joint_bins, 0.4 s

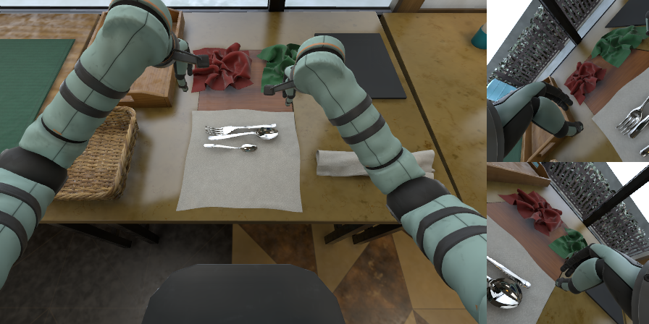R joints 49 21 -25 100 52 -114 77, 577 -109 92, 0 0 -100, 100 0 0, 13, tips 13 26 105, 18 52 106, 4 52 106. L joints 57 32 -27 108 72 -127 92, 563 125 167, 0 0 -100, -100 0 0, 34, tips 13 -16 104, 18 -63 105, 3 -62 105. Torso joints 193. Base. Head 0 52. Camera 164 0 542, 46 0 -89, 0 -100 0

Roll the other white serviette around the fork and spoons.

126 129 124 121 120 142 123 99 128 121 128 128 135 128 128 136 128 119 124 119 114 98 160 108 102 128 128 129 128 128 128 128 128 128 128 128 128 128 128 128
